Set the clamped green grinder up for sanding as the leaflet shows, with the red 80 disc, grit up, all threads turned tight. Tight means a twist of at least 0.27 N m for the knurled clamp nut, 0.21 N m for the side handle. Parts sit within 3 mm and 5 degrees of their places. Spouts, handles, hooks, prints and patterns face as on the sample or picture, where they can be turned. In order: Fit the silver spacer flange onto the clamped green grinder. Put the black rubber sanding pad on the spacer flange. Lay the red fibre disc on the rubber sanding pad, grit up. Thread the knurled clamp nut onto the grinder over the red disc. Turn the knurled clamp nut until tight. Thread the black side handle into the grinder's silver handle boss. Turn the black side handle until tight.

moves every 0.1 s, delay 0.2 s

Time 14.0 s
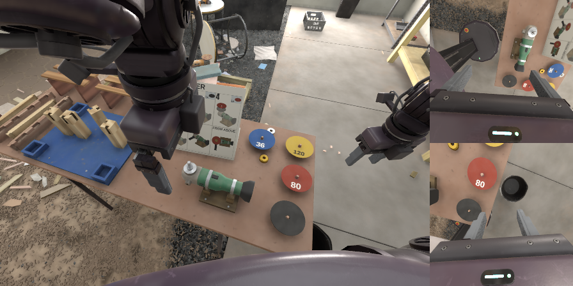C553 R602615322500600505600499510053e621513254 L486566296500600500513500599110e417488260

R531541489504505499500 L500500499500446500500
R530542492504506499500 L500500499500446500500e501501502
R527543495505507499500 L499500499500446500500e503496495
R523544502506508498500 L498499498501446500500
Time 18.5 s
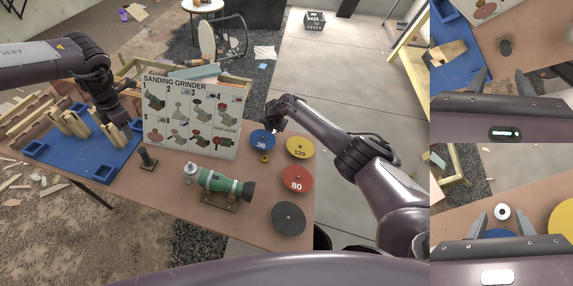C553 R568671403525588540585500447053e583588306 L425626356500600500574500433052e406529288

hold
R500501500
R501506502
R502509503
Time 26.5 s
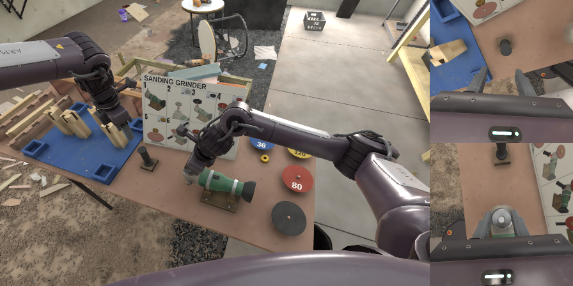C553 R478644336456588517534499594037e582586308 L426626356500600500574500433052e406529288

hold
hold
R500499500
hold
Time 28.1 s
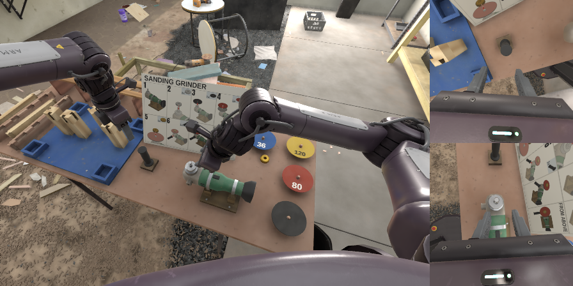C553 R490628334459586529531483594039e592576308 L426626356500600500574500433052e406529288

R547514482512497497500
R545514481512497497500
R540512482511498497500
R536510484511498498500
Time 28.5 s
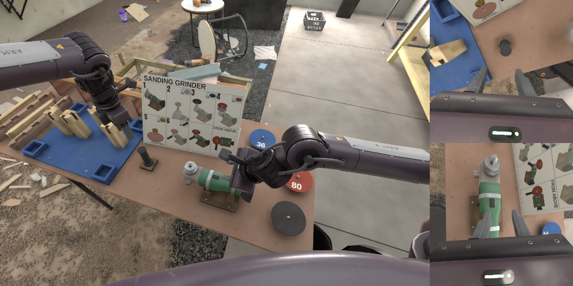C553 R513635326461581544525463589039e613573290 L425626356500600500574500433052e406529288

R533510485511498498500
R532510485511498498500
R532509485512498498500
R535510483514497497500
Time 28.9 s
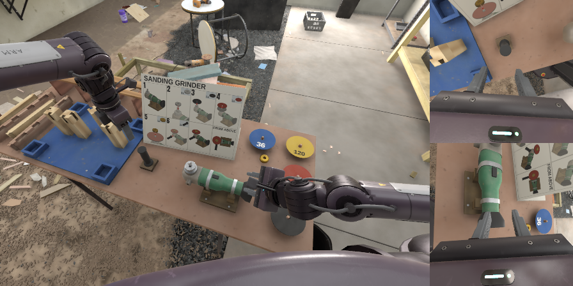C553 R529640319463575555521449584039e627561269 L425626357500600500574500433052e406529289

R539512479516497496500
R541513476517498496500
R541513474518498495500
R537513473518497495500
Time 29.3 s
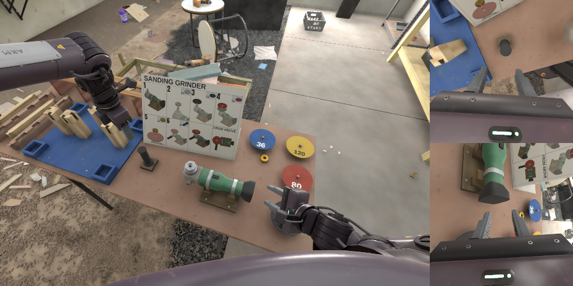C553 R545646310464564567515433572039e630554261 L425626357500600500574500433052e406529289

R533513472518497496500
R528512471518497496500
R524511471518497495500
R516509476515497496500e494530483
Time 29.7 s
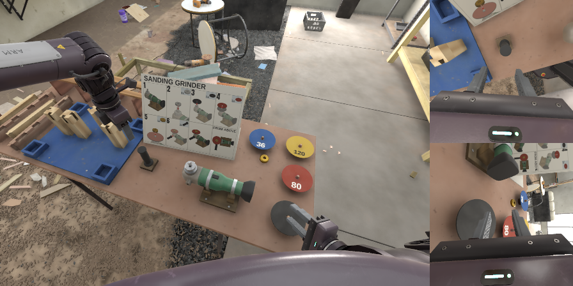C553 R560651300464549579508417555039e629561260 L425626357500600500574500433052e406529289

R509506483510498498500e498516474
R507504487507499499500e499508474
R506503488507499498500e498508476
R506503488507500498500e497508476
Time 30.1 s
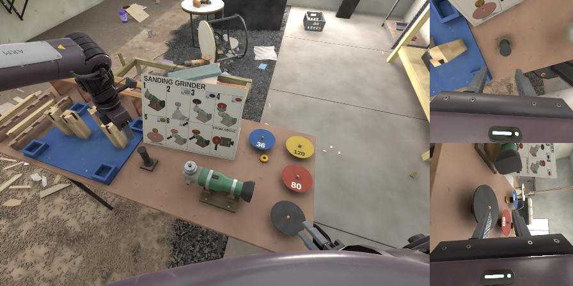C553 R568656289462532587501406535039e627573253 L425626357500600500574500433052e406529289

R505508487507499498500e495511473
R505516487511498497500e488521466
R503521490512498497500e482527464
R498518500508499498500e484521475
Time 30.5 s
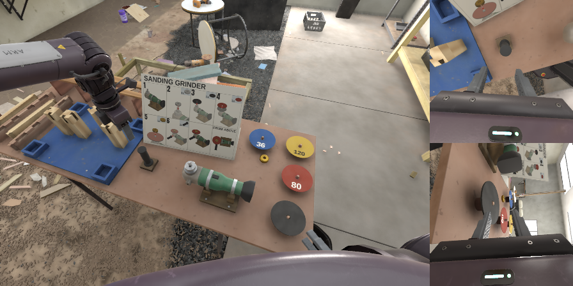C553 R571659284461523589497403524039e626577242 L425626357500600500574500433052e406529289

R495512508504499499500e491512488
R497505507
R499501502500500499500
hold
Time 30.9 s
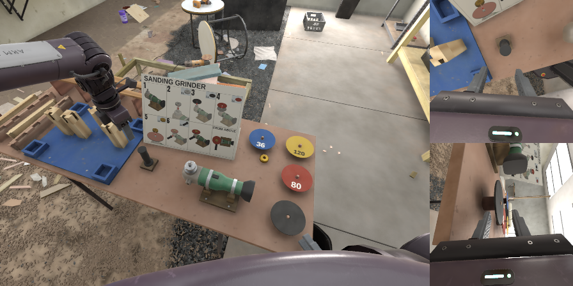C553 R571665285460513590495401512039e620586231 L425626357500600500574500433052e406529289

hold
hold
hold
hold
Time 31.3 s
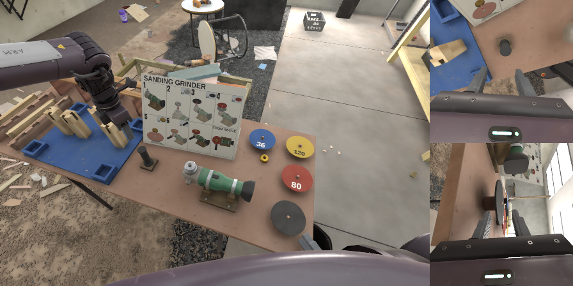C553 R570666285460514590494401512039e620586230 L425626357500600500574500433052e406529289

R499500499
hold
R499499498
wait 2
R497501505
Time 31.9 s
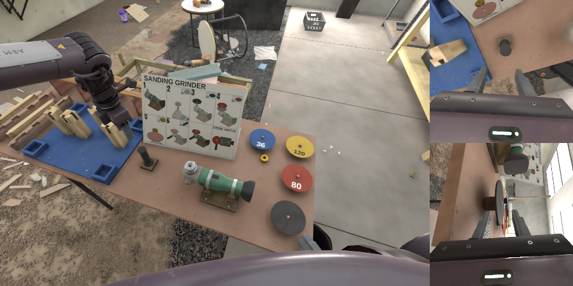C553 R570666285460514590494401513039e620586230 L425626357500600500574500433052e406529289

R495502512e499500498
R494501515e498500495
R494501512e498500495
R496501508e499501498
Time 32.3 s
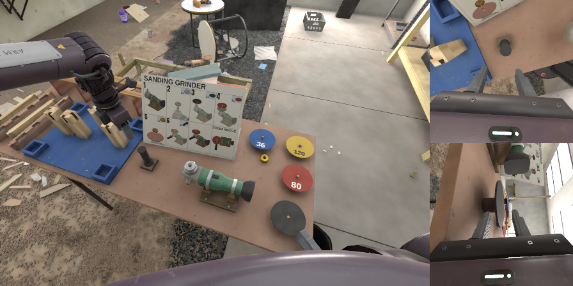C553 R569666288460514590494401513039e619586230 L425626357500600500574500433052e406529289

hold
hold
R500499499500500500461
hold
hold
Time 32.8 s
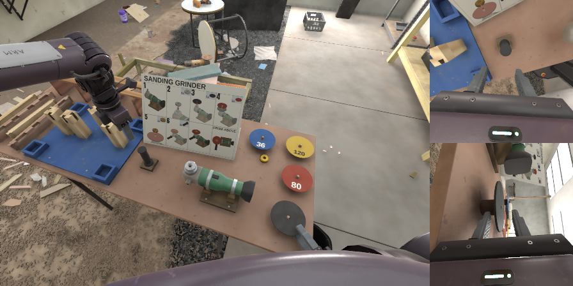C553 R568667291460514590494401513039e619587229 L425626357500600500574500433052e406529289

hold
hold
hold
hold
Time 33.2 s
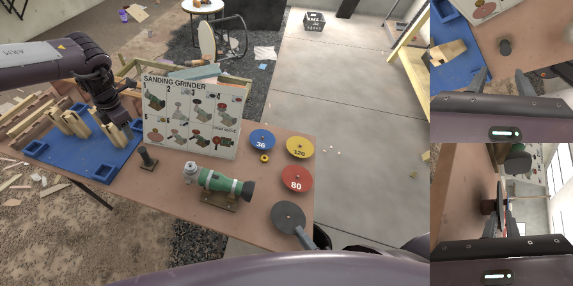C553 R568667291460514590494401513008e619586229 L425626357500600500574500433052e406529289

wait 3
R499490499
R499480499
R499475499
R498472499
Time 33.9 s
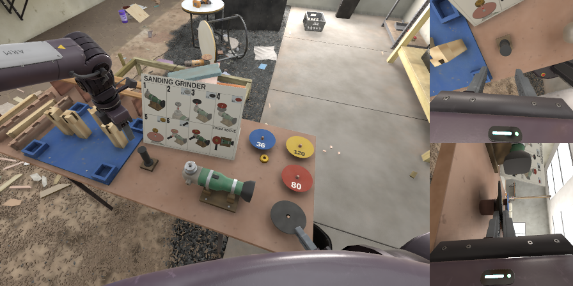C553 R568665291460514590494401513005e620585229 L425626357500600500574500433052e406529289

R491465502502500501500
R482460507503500501500
R468465512503500501500
R457474516503500501500
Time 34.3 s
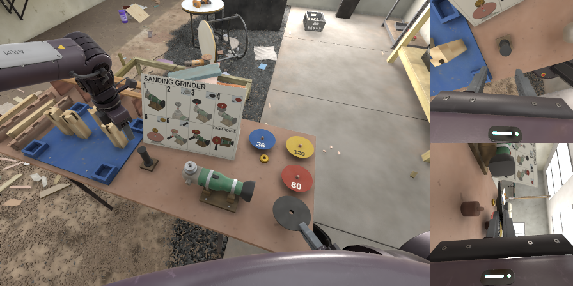C553 R566653292460514591494401512005e625577234 L425626357500600500574500433052e406529289

R451483519503500501500
R449488520503499501500
R449490520502499501500
R449491520502500501500
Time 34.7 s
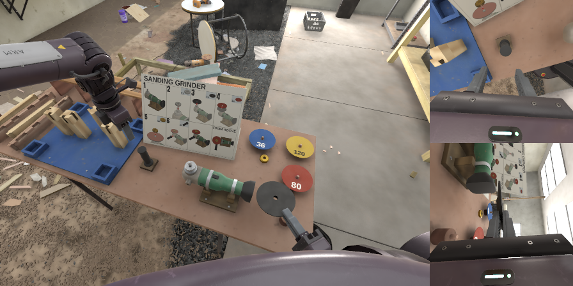C553 R549641299460510591495400509005e625578235 L425626357500600500574500433052e406529289

R449492520502500501500
R449491520502499501500
R449491520502499501500
R449492520502500501500
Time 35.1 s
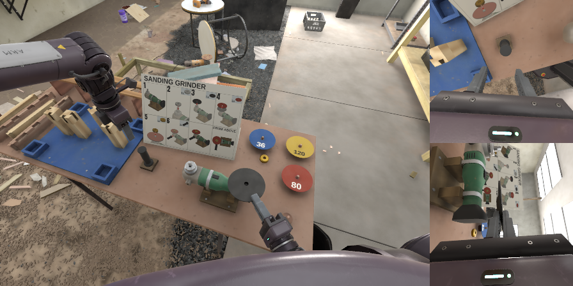C553 R530638307460507592497400506005e616593232 L425626357500600500574500433052e406529289

R449492520502500501500
R449492520502499501500
R451492519502499501500
R456494517502500501500
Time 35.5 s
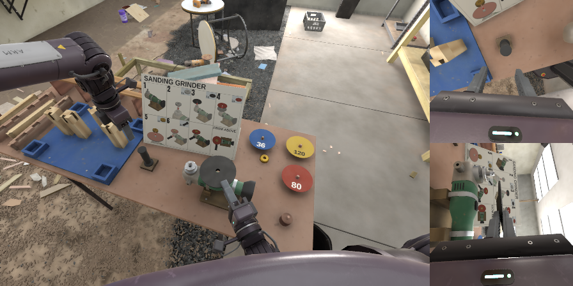C553 R507634316460504592498400503005e600609232 L425626357500600500574500433052e406529289

R467502513
R479508508501499501500
R491507502
hold
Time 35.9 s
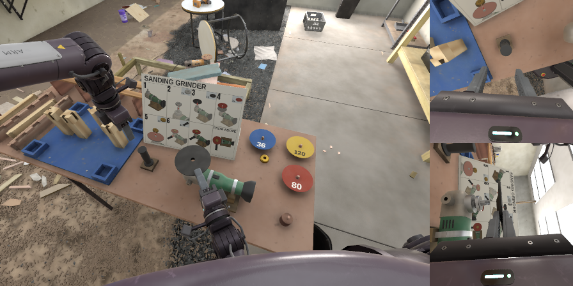C553 R486632325460501592499400500005e583619235 L425626357500600500574500433052e406529289

R501500499
hold
hold
hold
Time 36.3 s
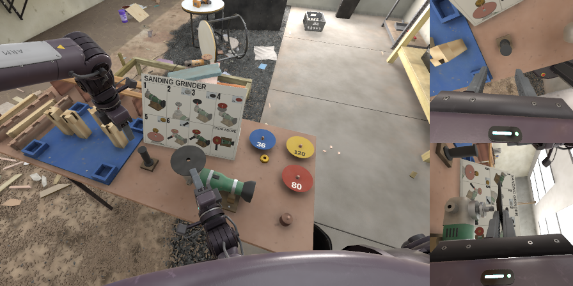C553 R483634326459500591500400500005e581620236 L425626357500600500574500433052e406529289

R502499499
hold
hold
hold
hold
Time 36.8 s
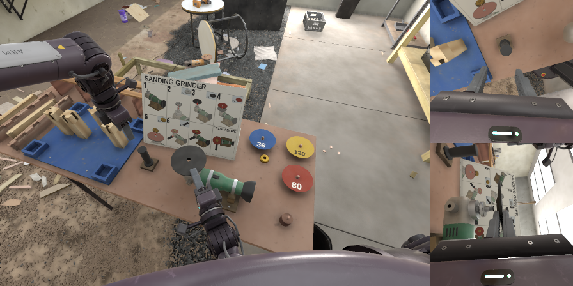C553 R484634326459500591500400500005e581620236 L425626357500600500574500433052e406529289

R502504501501500500500
R503508501
R502510501
R501511500
R501511499
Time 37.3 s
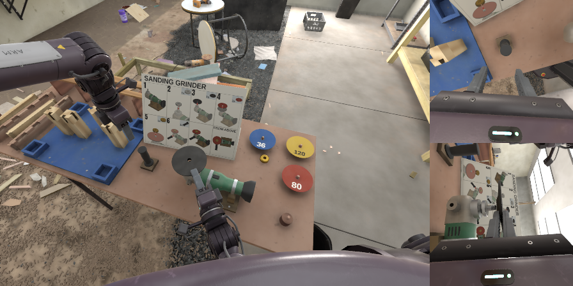C553 R484636327459500591500400499005e581620236 L425626357500600500574500433052e406529289

R501511499
R501506499
hold
hold
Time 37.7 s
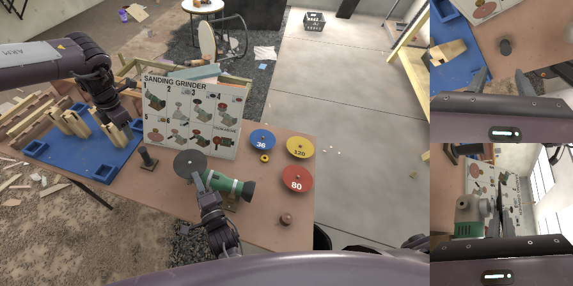C553 R484641327459500591500400499005e580620236 L425626357500600500574500433052e406529289

R501500499500500500515
hold
hold
hold
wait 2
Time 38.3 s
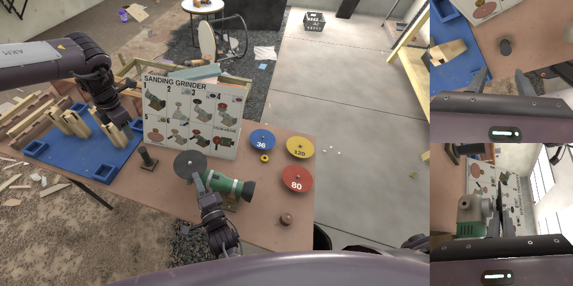C553 R484642327459499591500400499007e580621236 L425626357500600500574500433052e406529289

hold
hold
R505499489e505498499
R510496480500501500526
R512482482499501500500
